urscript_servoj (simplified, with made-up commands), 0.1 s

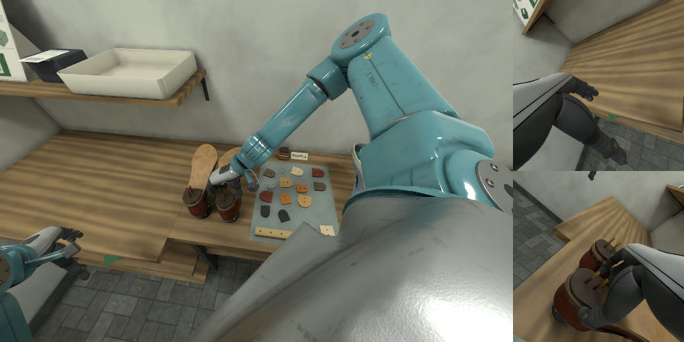R joints -64 130 33 124 30 -21 74, 407 -184 145, -5 6 -100, 77 64 0, 45, tips 15 6 121, 15 88 123, 6 43 74. L joints 25 9 -15 120 4 -101 18, 482 184 187, 0 0 -100, -100 0 0, 96, tips 15 12 123, 21 -106 124, 4 -106 125. Torso joints 358. Base. Head -42 49. Camera 109 -52 628, 48 -44 -76, -67 -74 0
right: servoj([-1.1206, 2.2739, 0.5786, 2.1557, 0.5267, -0.3723, 1.2966])
right: rq_move(136)
right: set_thumb([0.015, 0.006, 0.121])
right: set_index([0.015, 0.088, 0.123])
right: set_middle([0.006, 0.043, 0.074])
left: servoj([0.4321, 0.1579, -0.2572, 2.0895, 0.0705, -1.7554, 0.3060])
left: rq_move(0)
left: set_thumb([0.015, 0.012, 0.123])
left: set_index([0.021, -0.106, 0.124])
left: set_middle([0.004, -0.106, 0.125])
set_torso([0.358])
set_base([0.000, 0.000, 0.0000])
set_head([-0.7393, 0.8593])

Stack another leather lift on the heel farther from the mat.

right: servoj([-1.0461, 2.2836, 0.5422, 2.1810, 0.5761, -0.3623, 1.2856])
right: rq_move(135)
right: set_thumb([0.014, 0.006, 0.121])
right: set_middle([0.006, 0.043, 0.073])
set_head([-0.7367, 0.8588])
